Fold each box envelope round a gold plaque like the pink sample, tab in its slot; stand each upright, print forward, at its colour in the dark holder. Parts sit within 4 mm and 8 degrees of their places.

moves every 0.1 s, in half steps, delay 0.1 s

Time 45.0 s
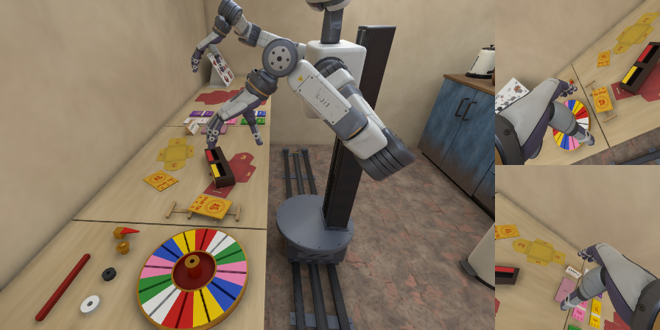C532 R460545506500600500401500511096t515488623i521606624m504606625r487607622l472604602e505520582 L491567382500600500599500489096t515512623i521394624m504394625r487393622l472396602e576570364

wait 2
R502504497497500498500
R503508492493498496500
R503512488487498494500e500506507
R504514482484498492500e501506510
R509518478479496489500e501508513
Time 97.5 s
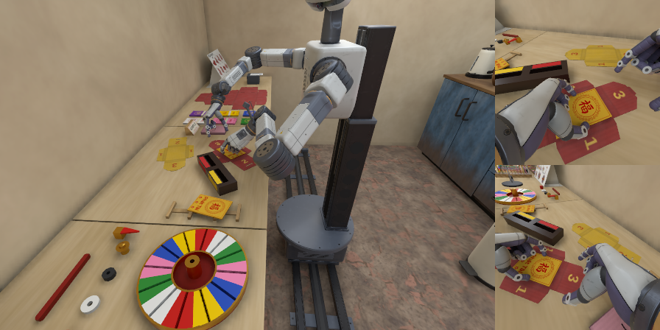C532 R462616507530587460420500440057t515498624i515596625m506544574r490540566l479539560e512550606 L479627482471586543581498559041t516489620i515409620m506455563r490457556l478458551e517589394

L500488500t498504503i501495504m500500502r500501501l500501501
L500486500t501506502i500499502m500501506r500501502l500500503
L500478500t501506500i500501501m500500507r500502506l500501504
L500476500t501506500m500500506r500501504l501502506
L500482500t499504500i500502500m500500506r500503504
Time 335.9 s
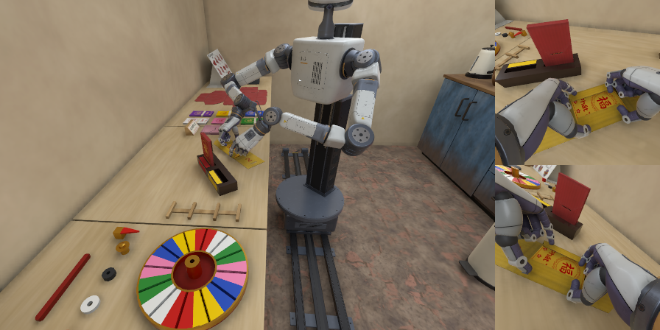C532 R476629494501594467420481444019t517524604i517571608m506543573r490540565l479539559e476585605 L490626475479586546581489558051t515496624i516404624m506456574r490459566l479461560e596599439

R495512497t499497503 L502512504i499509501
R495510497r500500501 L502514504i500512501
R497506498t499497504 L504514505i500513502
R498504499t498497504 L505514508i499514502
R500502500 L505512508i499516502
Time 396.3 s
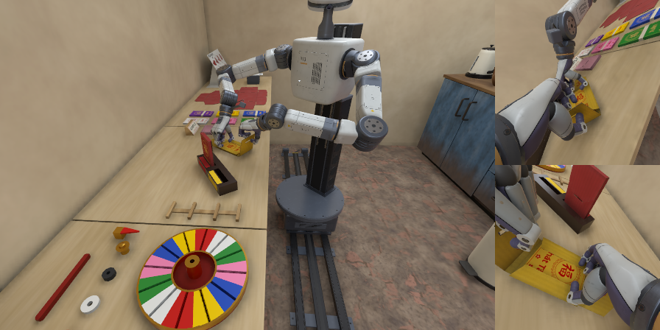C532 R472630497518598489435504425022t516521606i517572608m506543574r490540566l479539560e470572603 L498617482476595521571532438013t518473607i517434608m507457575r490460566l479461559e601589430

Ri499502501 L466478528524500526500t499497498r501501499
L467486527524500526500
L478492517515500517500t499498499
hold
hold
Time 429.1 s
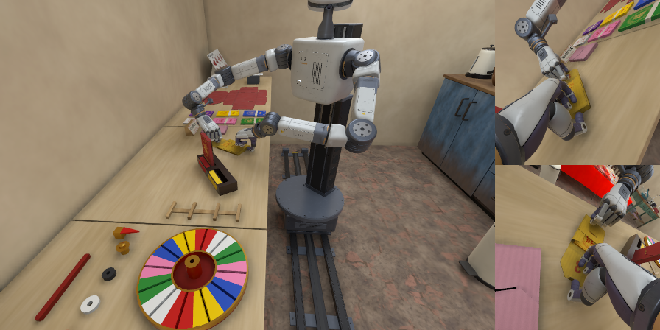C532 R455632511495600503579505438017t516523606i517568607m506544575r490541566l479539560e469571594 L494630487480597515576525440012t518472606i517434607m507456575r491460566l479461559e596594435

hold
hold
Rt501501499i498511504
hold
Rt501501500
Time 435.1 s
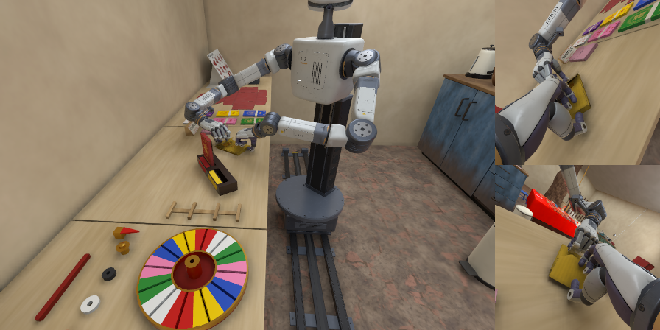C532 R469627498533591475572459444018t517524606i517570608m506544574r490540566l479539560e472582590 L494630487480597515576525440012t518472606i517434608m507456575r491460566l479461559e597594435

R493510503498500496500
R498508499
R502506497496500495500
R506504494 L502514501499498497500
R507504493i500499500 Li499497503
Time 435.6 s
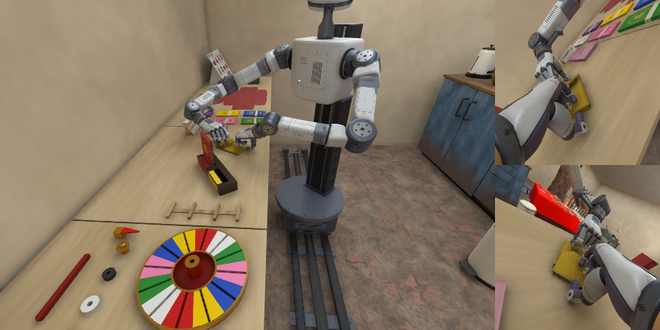C532 R468628499533591475572459444018t517524606i517570608m506544574r490540566l479539560e473583590 L494630487480597515576525440012t518472606i517434608m507456575r491460566l479461559e597594435

R507504493 L502510501
R507506493i499500500 L503508499
R507506493 L503508499498500499500
hold
L502508501
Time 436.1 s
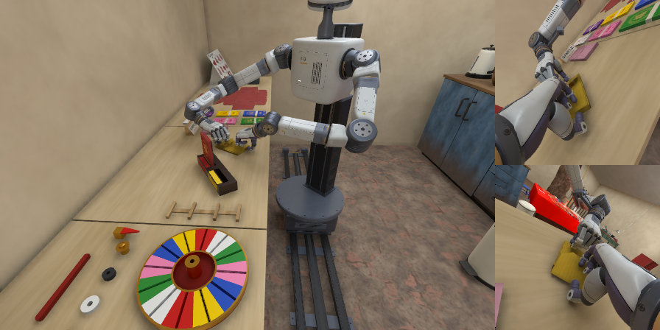C532 R469628499533591475572459444018t517524606i517569607m506544574r490540566l479539560e473583590 L495630487481597515577524441012t518472606i517433608m507456575r491460566l479461559e597593434

Rt500500501
Li500498502
Li500499501
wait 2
R501502498502498504500i499501501
R496498502506498509500t500499502 L502510501
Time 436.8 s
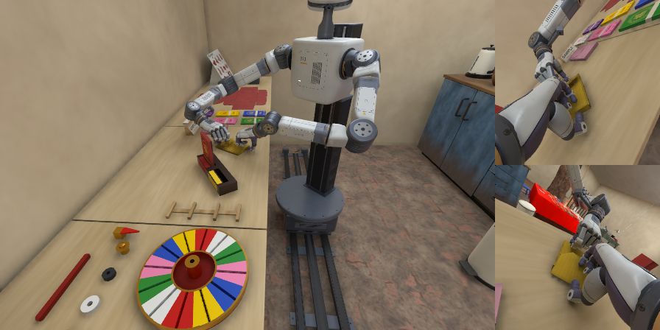C532 R469628499532591475572459444018t517524606i517570607m506544574r490540566l479539560e473583590 L495630487481597515577524441012t518472606i517433608m507456575r491460566l479461559e597593434

R491502506
R489506507500500500500t500499500 Li500500501
R491510506498500496500t500500499
R497508501
R504506498 L502510501
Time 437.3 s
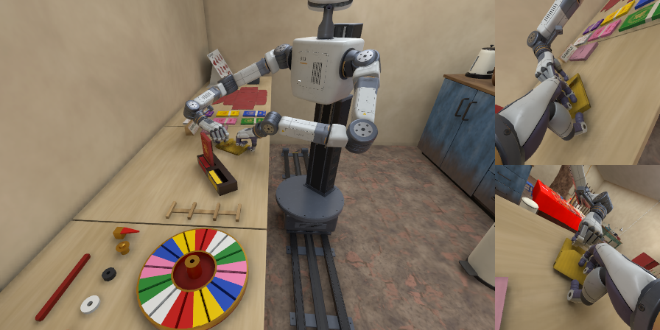C532 R467629500530592477573462444018t517524607i517571608m506544574r490540566l479539560e473582590 L495630487481597515577524441012t518472606i517433608m507456575r491460566l479461559e597593434

R509506494 Li500501501
R510504492499500497500i500500499
R510504492 L502508501
R509504494
R509504494 L502506501
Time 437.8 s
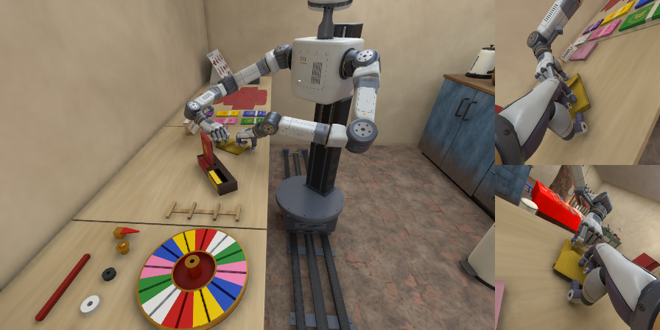C532 R468629499531592477573462444019t517523606i517570607m506544574r490540566l479539560e473583590 L495630487481597515577524441012t518472606i517434608m507456575r491460566l479461559e597594434

R509504494 L503506499
hold
L502506497
Rt501501500
hold
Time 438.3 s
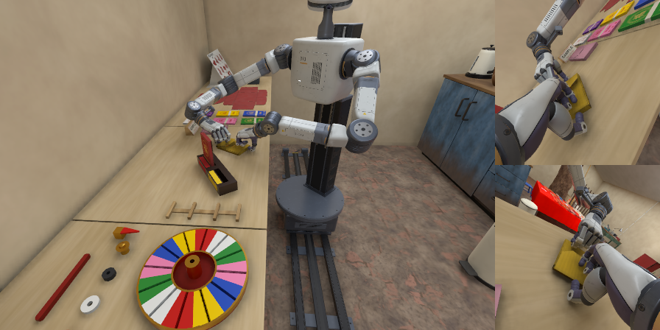C532 R469629498531592477573461444019t517523606i517571607m506544574r490540566l479539560e473583590 L495630487481597515577524441012t518472606i517434608m507456575r491460566l479461559e597593434

R503504495t501501501
L501506498
hold
hold
hold
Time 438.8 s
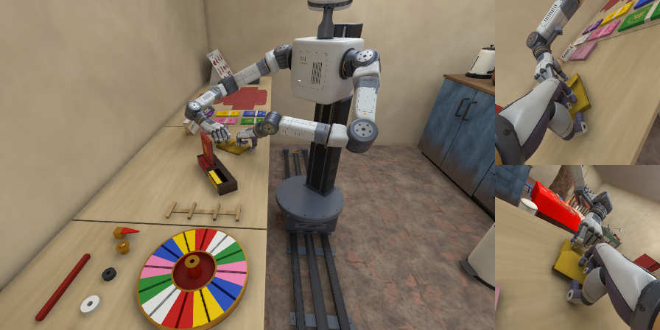C532 R469629498531592477573461444019t517523607i517571607m506544574r490540566l479539560e473583590 L495630487481597515577524441012t518472606i517434608m507456575r491460566l479461559e597593434

R504504498500498500500t500502500 L501510498500498500500
R504502498500496500500 L500512500i499500501e501498498
L503514499499498497500
R503502495500498500500 L501516498i499500502
R506502494502500501500t500502499
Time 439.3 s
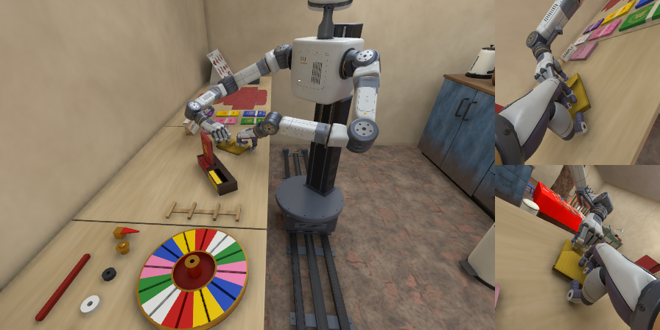C532 R470629498531592477574462445019t517523607i517571607m506544574r490540566l479539560e473583589 L495630487481597514578524442012t518472606i517434607m507456575r491460566l479461559e598593434

R508500491
R508500491
R507500493
R506500494 Li499499503
L503514499i499498504
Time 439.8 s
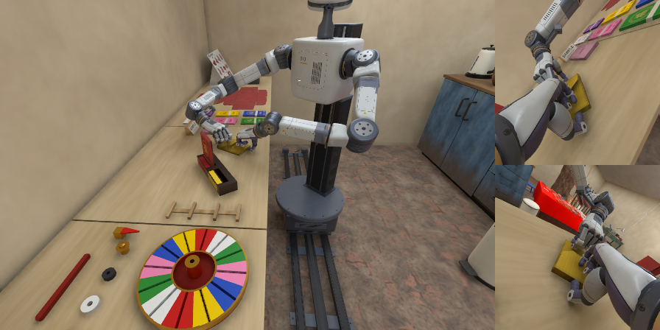C532 R471628497530593478574463444019t517523606i517571607m506544574r490540566l479539560e473583589 L495630487481597514578524442011t518472606i518435606m507456575r491460566l479461559e597593434

R501502498 L503512499
R500502500 L503510499
R497502501 L503508499i499497504
R497502501t501503500 L501508498
L501508498
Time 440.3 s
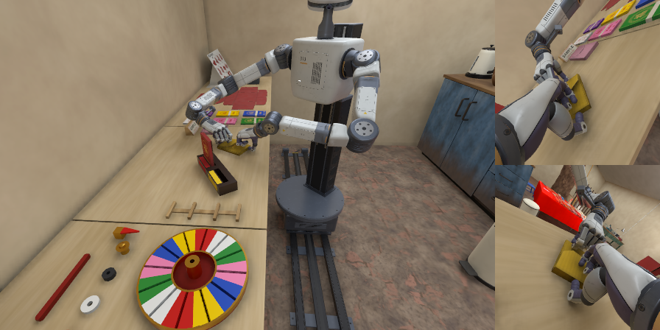C532 R471629497530593478574463445018t516524606i517571607m506544574r490540566l479539560e473583589 L496630487481597514578524442011t518472606i517434608m507456575r491460566l479461559e598593433

R498502499 L501508498
R498502499502500501500
L501508498i499498502
L501508498500500500500
hold
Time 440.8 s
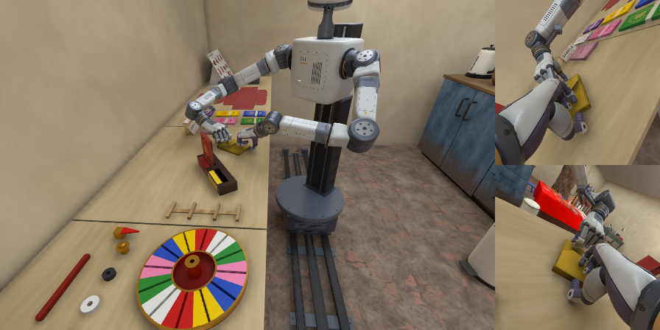C532 R471629497530593479575463444017t517525606i517571607m506544574r490540566l479539560e473583589 L496630487481597514578524442012t518472606i517433609m507456575r491460566l479461559e598592433

Rt501501499
hold
Rt501500499 Li499499501
hold
hold
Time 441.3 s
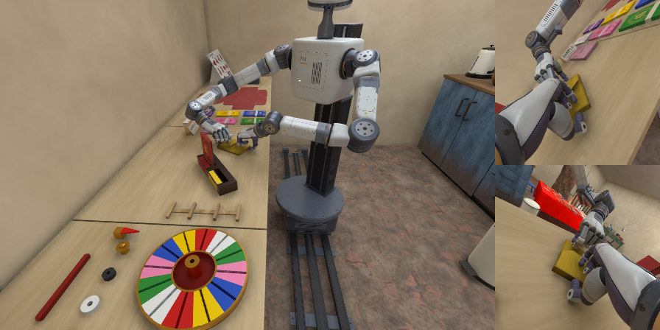C532 R471629497530593479575463444018t517524606i517571607m506544574r490540566l479539560e473583589 L496630486481597514578524442012t518472606i517433608m507456575r491460566l479461559e598593433

Rt500500501 L500510500
L500510500500498500500
L503510499
L504510498
L504510498
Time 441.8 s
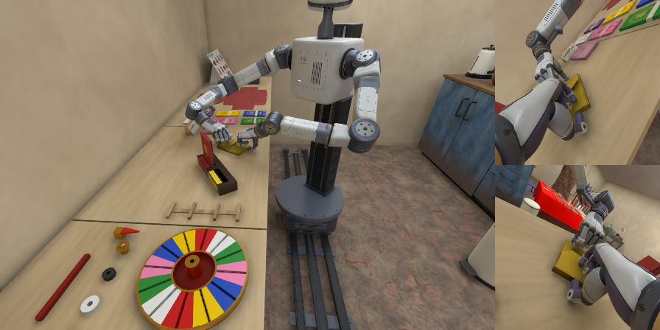C532 R471629497530593479575463444018t517524607i517571607m506544574r490540566l479539560e473583589 L496630486480597514578525443012t518472606i517433608m507456575r491460566l479461559e599593433

Rt499500500 L505510496i500501501
L504510498499500497500
hold
hold
Li500501501
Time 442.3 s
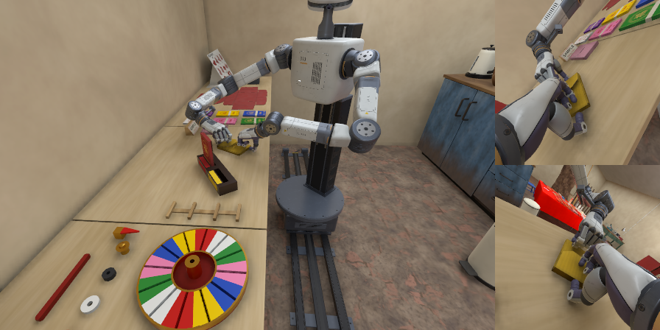C532 R471629497530593479575463444018t517524607i517571607m506544574r490540566l479539560e473583589 L496630486481597514579524443012t518472606i517433608m507456575r491460566l479461559e599593433

hold
hold
hold
Rt500500499
hold
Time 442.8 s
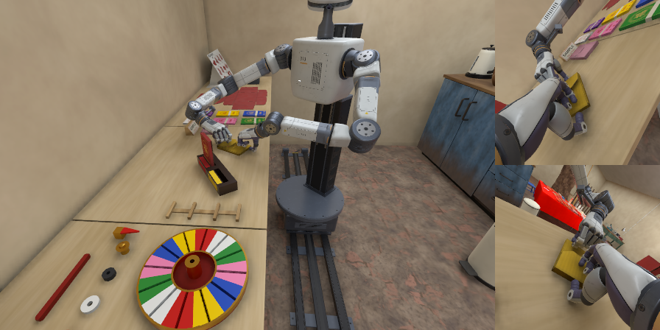C532 R471629497530593479575463444018t517524607i517571607m506544574r490540566l479539560e473583589 L497630486481597514579524443012t518472606i517434607m507456575r491460566l479461559e599593433

hold
R501502498500498500500 L499508502
hold
R501502498501498503500 L498508503
R502502497t499501500 L498508503
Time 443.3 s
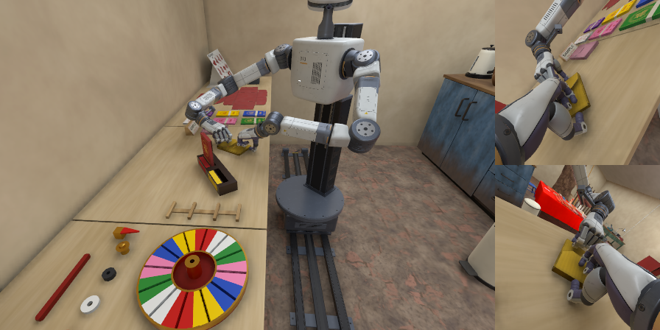C532 R471629497529593479575464445019t517523606i517571607m506544574r490540566l479539560e473583588 L496630486481597514579524443011t518472606i518435607m507456575r491460566l479461559e599593433

R502502497502500501500 L498508503i499499502
R502502497502500501500t499501501 L498506503
Li499497503
hold
Li499496503
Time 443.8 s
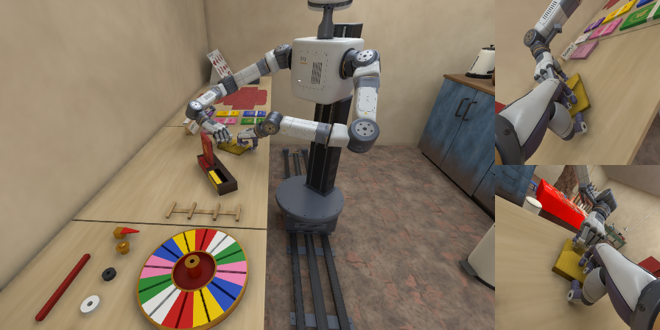C532 R471629497528594480576466445019t516523607i517571607m506544574r490540566l479539560e473582588 L496630486481597514579524443011t518472606i518436607m507456575r491460566l479461559e598593433

Rt500502500 L499508502
Li499495503
hold
hold
Li499495503
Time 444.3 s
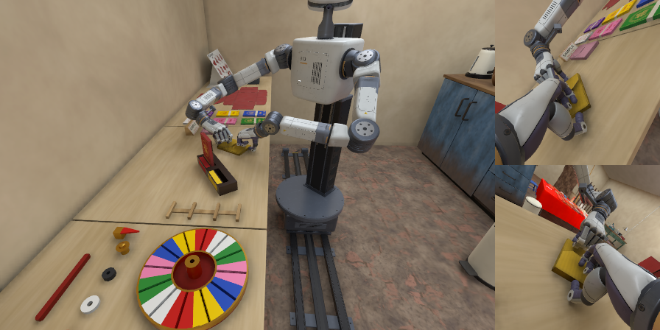C532 R471629497528594480576466445019t516523607i517571607m506544574r490540566l479539560e473582588 L496630486481597514579524443011t518472606i518435607m507456575r491460566l479461559e598593433

Rt501503499 Li498495504
hold
hold
hold
hold
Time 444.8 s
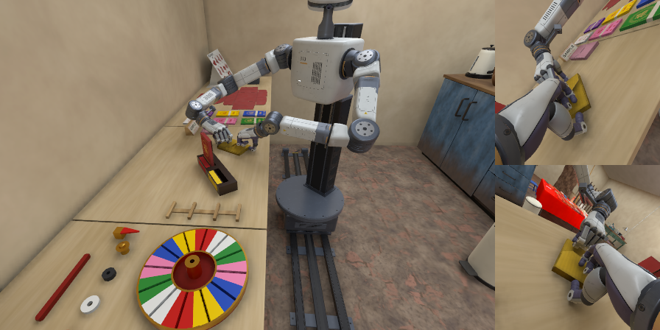C532 R471629497528594480576466445019t516523607i517571607m506544574r490540566l479539560e473582588 L496630487481597514579524443012t518472606i517434608m507456575r491460566l479461559e598593433

Rt501503499
hold
hold
hold
Rt501504499 Li499496502
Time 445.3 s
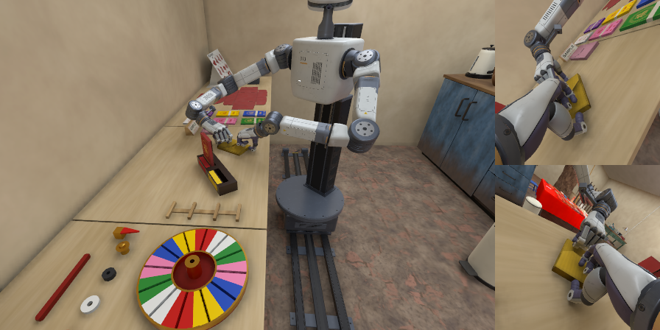C532 R471629497528594480576466445019t517523606i517571607m506544574r490540566l479539560e473582588 L496630487481597514579524443012t518472606i517433608m507456575r491460566l479461559e598593433

hold
Li499497502
L503508499
hold
R501500498
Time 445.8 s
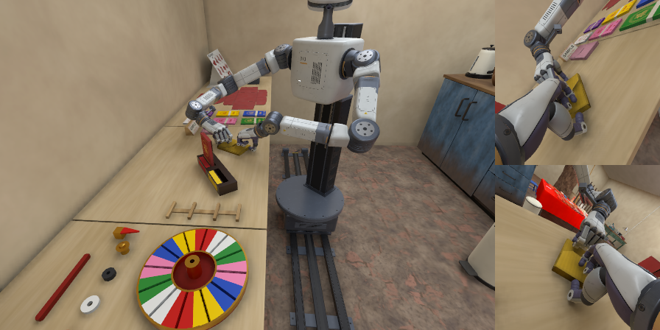C532 R471629497528594480576466445018t517523606i517571607m506544574r490540566l479539560e473582588 L496630486481597514579524443013t518472606i517432608m507456575r491460566l479461559e598593433

Li499499502
R501500498502500501500
R501502498505500508500 Li499500502
R502502497507500511500
R502504497509500513500t501503499
R502504497510500514500 Li500501502
R501506498510500514500
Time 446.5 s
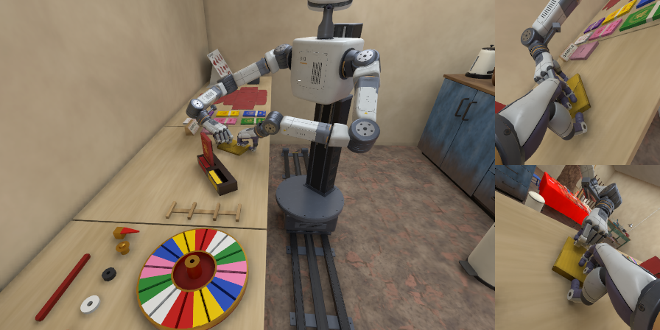C532 R471629497521597485578474443018t517524606i517570607m506544574r490540566l479539560e472580588 L496630486481597514579524443013t518472606i517432608m507456575r491460566l479461559e598593433

R501506498508500510500i500500501e494484499 L501510498
R501508498506500509500i500500502 Li500501501
R501510498506500509500
Rt500502500
Ri499500503 Li500502500
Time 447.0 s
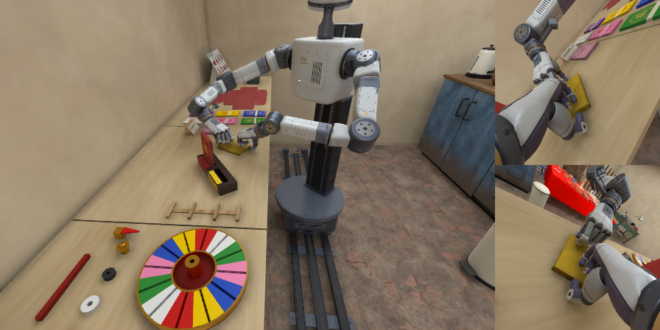C532 R471629497513599490580484442018t518524606i517570606m506544574r490540566l479539560e471577588 L496630486481597514579524443012t518472606i517433609m507456575r491460566l479461559e598593433

hold
R500510500i499500503
Ri500500503
R499508502501500498500
R497506501498500496500 Li500503500
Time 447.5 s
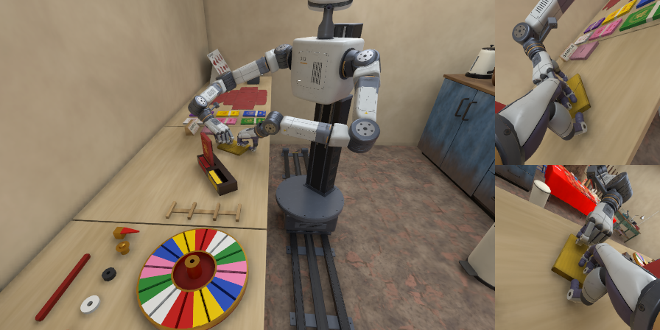C532 R471629497513599491580484442018t517524607i517570607m506544574r490540566l479539560e471577588 L496630486481597514579524443012t518472606i517433608m507456575r491460566l479461559e598593433

R497506501498500496500i499501503
R499506502499500497500t499501499
L504510498i500503500
R498508499500500500500
Ri500501501 L505510496
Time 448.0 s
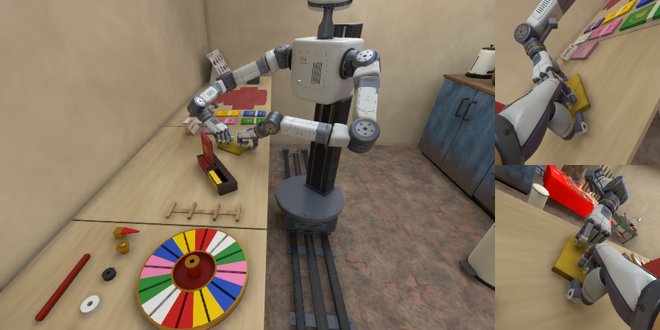C532 R471629497516598489579481442017t517525606i517570609m506544574r490540566l479539560e471578588 L496630486481597514579524443012t518472606i517433608m507456575r491460566l479461559e599593433

Li500504500
Rt500499500i500501500
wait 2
R497502501500500500500
R496498502499500497500
R493492503496500495500 Li500504500
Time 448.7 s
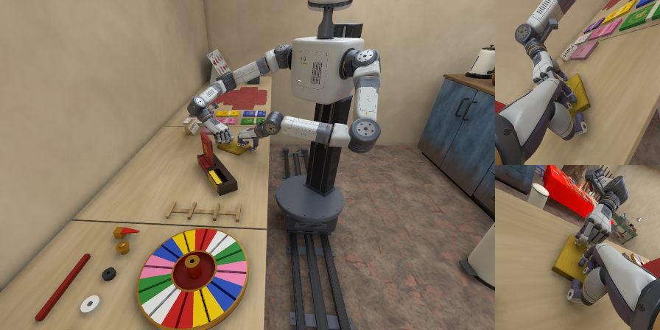C532 R471629497516598489579480442018t517524606i517571608m506544574r490540566l479539560e471578588 L496630486481597514579524443012t518472606i517433608m507456575r491460566l479461559e599593433

R493486503494500494500i500499499
R496488502
R497496501499500497500
hold
hold
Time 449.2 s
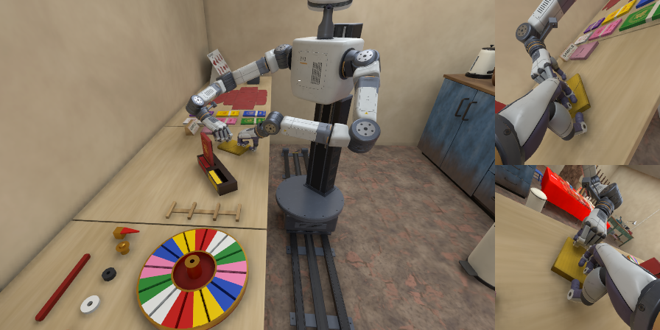C532 R470627498520597486578476443018t517524606i517570608m506544574r490540566l479539560e471578589 L496630486481597514579524443012t518472606i517434608m507456575r491460566l479461559e599593433

hold
R498482503504510505500t498489504i498511504
R494464506508524510500t499484513i498520516
R494456506511544512500t499476517i499530516
R498462503513560510500t501473512i500523510
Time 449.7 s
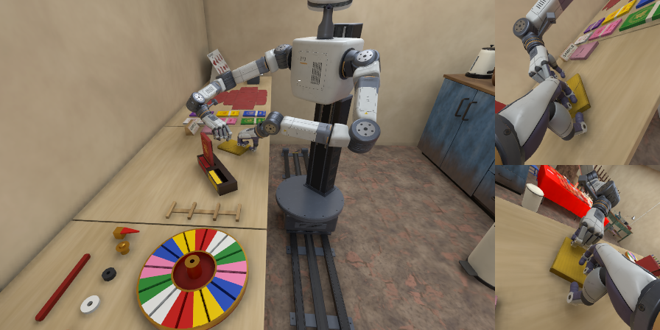C532 R469623498515598487575480437031t516516611i515580614m506544574r490540566l479539560e470576592 L496630486481597514579524443011t518472606i517434607m507456575r491460566l479461559e599593433

R503474502511574509500e496462566
R506484499512580507500t500489501i500505499 Li500502500
R509492496510580504500t499496500
R513496494509576501500t499498500
R519500493509576501500e507520504
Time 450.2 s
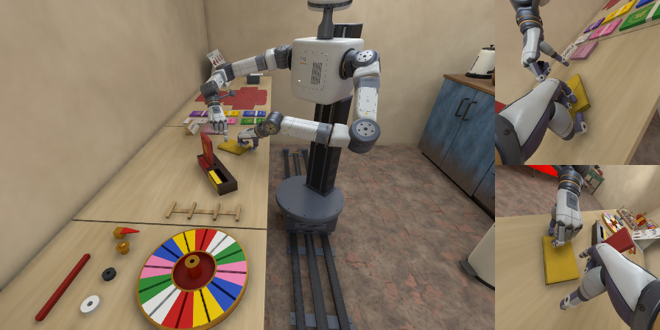C532 R469617499501600493519493402071t516488623i515605624m506544574r490540566l479539560e469567607 L496630486481597514579524443012t518472606i517434607m507456575r491460566l479461559e599593433

R522500488509580501500e510546485 Li500502501
R522502483507580500500
R523504482506574499500 L501508498
R524508480504560498500
R524512480503544499500
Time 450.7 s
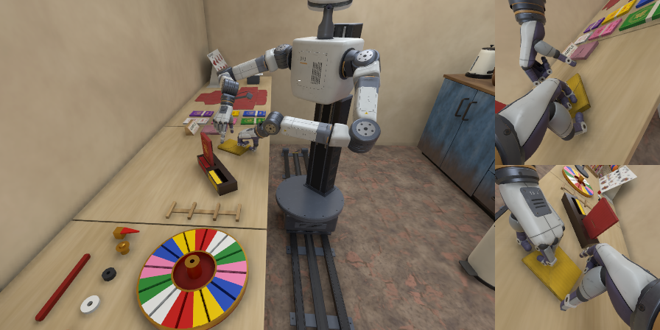C532 R475618496500600499456499410072t515488623i515605624m506544574r490540566l479539560e471576599 L496630486481597514579524443011t518472606i517434607m507456575r491460566l479461559e599593433

R521514482502526501500
R515514488502512501500
R509514494 Li500501501
R504516498
R500516500
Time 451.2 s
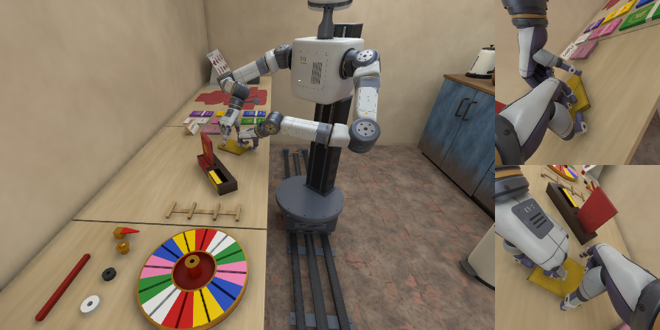C532 R479620493500600500441500419072t515488623i515605624m506544574r490540566l479539560e471579593 L496630486481597514579524443011t518472606i517435607m507456575r491460566l479461559e599593433

R498516499
R498514499
R500508500 Li500500502
hold
hold
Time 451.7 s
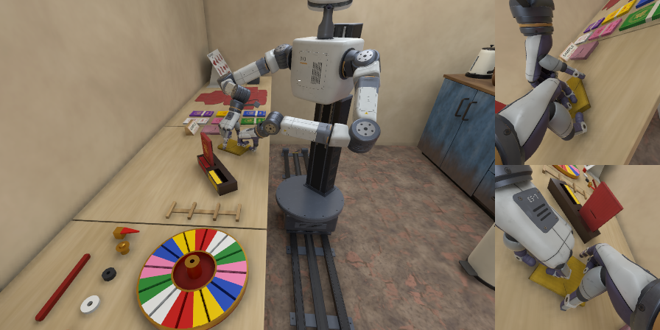C532 R480624493500600501441500419072t515488623i515605624m506544574r490540566l479539560e472581593 L496630486481597514579524443011t518472606i518434607m507456575r491460566l479461559e599593433

Li499500502
hold
hold
hold
hold
hold
Li499499501
hold
hold
hold
hold
Li499499502
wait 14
Li499499503
hold
hold
hold
Li499498502
hold
hold
hold
hold
R497510498
R497520498
R498524499 Li499498501
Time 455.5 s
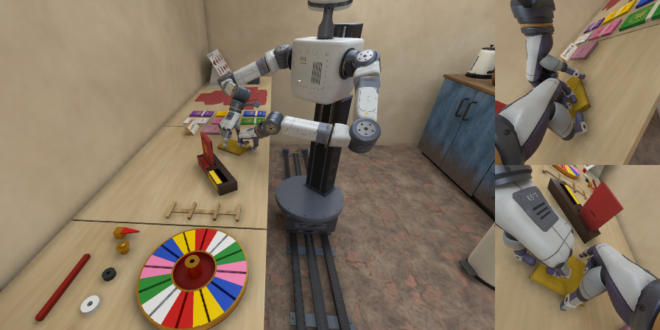C532 R479624493499600500441500419072t515488623i515605624m506544574r490540566l479539560e472581594 L497630486481597514579524443012t518472606i517434608m507456575r491460566l479461559e599593433

R498520499
R498514499
R498510499
hold
hold
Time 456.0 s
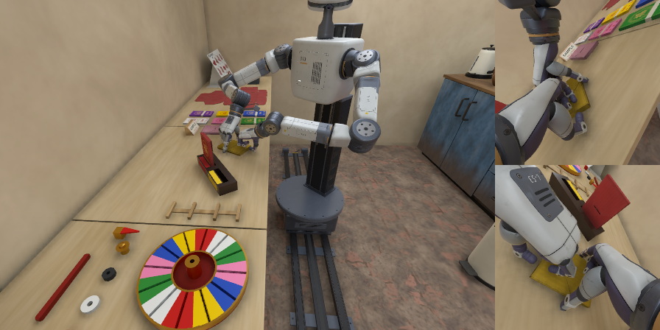C532 R479628493499600501442500419072t515488623i515605624m506544574r490540566l479539560e473583594 L497630486481597514579524443012t518472606i517433607m507456575r491460566l479461559e599593433

Li499499502
hold
Ri501500500
Rt499505501i500493502
Rt500507502i500489503
R500502500t500526504i501469503m500500498r500500498l500500498
Rt501542503i502454499m500500497r500500497l501500497 Li499499503
Rt502548500i504451495m500500497
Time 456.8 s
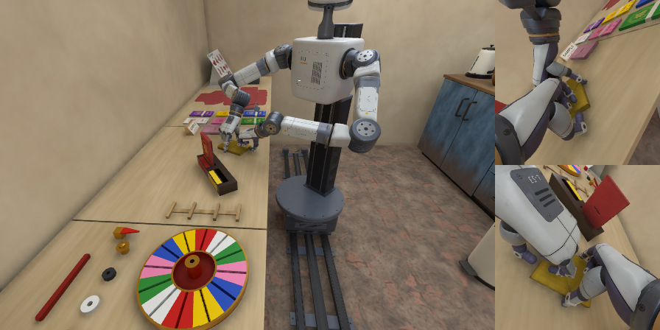C532 R479628493499600500441500419061t515494625i515596626m506544573r490540564l479539558e473583594 L497630486481597514579524443012t518472606i517434607m507456575r491460566l479461559e599593433

Rt502546500i503454495m500500497r500500497l501501497
Rt502545500m500500497r500500497
Rt502544500i503456495m500500497l500500498
Rt502543501i503457496m500500497r500500497l500500498 Li499499502
hold
Rt501523503i502476501r500500499
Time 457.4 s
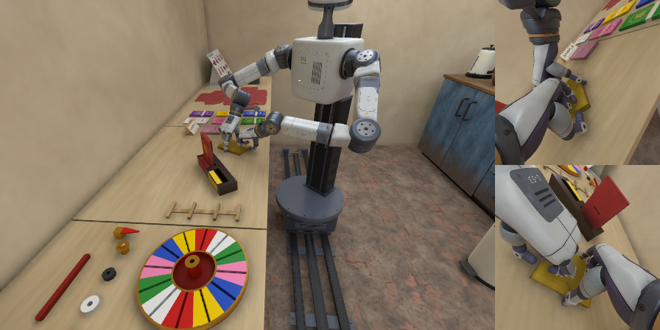C532 R479628493499600500442500419060t515494625i514596626m506544567r491540559l479540554e473583594 L497630486481597514579524443012t518472606i517434608m507456575r491460566l479461559e599593433

Rt500502500i500498500m500500501r500500501l500500501
Rt500498499i500502500
Rt500497499i500503500
Rt500497499i500503500m500500501
hold
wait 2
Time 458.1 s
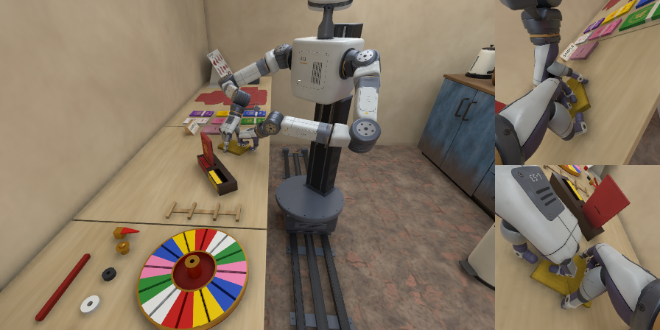C532 R479628493499600500442500419067t515490623i514601625m506544569r491540560l479540555e473583594 L497630486481597514579524443012t518472606i517434608m507456575r491460566l479461559e599593433

hold
Ri500499500
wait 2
Li500499501
hold
Rt500500499
Ri501497501 Li499499501
Rt500501499i501496501
Rt500500501i501494502
Rt500502502i501493502 Li499499502
